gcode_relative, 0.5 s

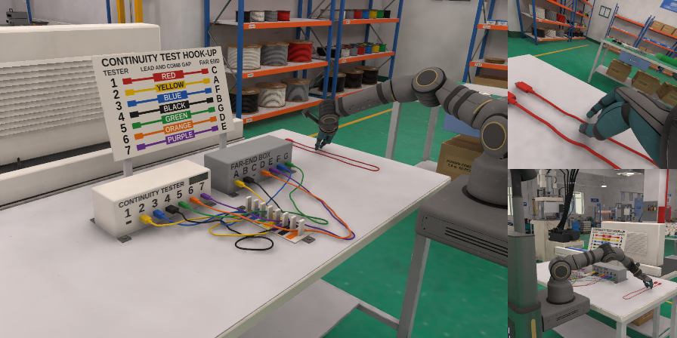R 674 -145 16, 43 0 -90, -1 -100 0, 6, tips 13 26 105, 13 53 106, 5 36 63. Base. Camera -157 1147 525, 61 -70 -37, -74 -67 3

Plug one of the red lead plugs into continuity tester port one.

G91 G1 X-0.2 Y0.2 Z-0.6 A0.0 B0.0 C0.0 S0.0
M100 (thumb) -0.3 5.6 -0.2
M100 (index) 0.4 -5.9 -0.3
